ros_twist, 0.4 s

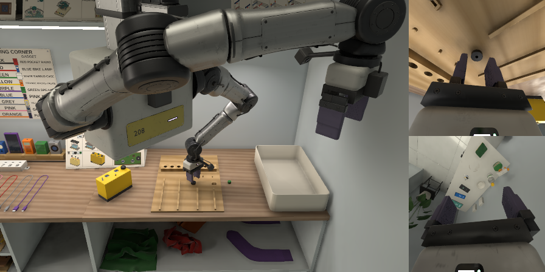R 577 33 723, 0 0 -100, 0 100 0, 94. L -150 381 53, 0 0 -100, 2 -100 0, 37. Base. Camera 735 -486 944, -60 64 -47, 72 69 2

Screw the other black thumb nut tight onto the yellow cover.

right_twist: {linear: {x: 0.000, y: 0.000, z: 0.000}, angular: {x: 0.00, y: 0.00, z: 0.00}}
right_gripper: {position: 0.094}
left_twist: {linear: {x: 0.001, y: -0.001, z: -0.064}, angular: {x: 0.00, y: 0.00, z: 0.00}}
left_gripper: {position: 0.037}
cmd_vel: {linear: {x: 0.000, y: 0.000}, angular: {z: 0.000}}
